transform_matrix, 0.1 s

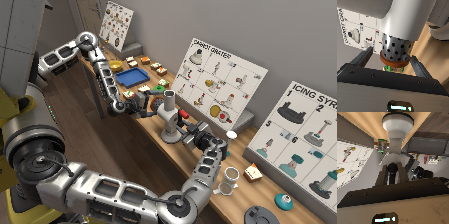R 514 -159 984, 10 95 -29, -95 0 -31, 26. L 516 23 985, 94 0 -34, -34 0 -94, 104. Base. Camera 132 -565 1558, 45 59 -67, 79 -61 0
right matrix: 0.295 -0.950 0.101 0.514 -0.311 0.004 0.950 -0.159 -0.903 -0.312 -0.295 0.984; gripper: 0.026
left matrix: 0.000 -0.339 0.941 0.516 -1.000 -0.003 -0.001 0.023 0.003 -0.941 -0.339 0.985; gripper: 0.104
base: 0.000 0.000 0.000

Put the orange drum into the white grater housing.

right matrix: 0.295 -0.950 0.101 0.514 -0.311 0.004 0.950 -0.159 -0.903 -0.312 -0.294 0.985; gripper: 0.000
left matrix: 0.000 -0.342 0.940 0.516 -1.000 0.000 0.000 0.023 0.000 -0.940 -0.342 0.985; gripper: 0.068
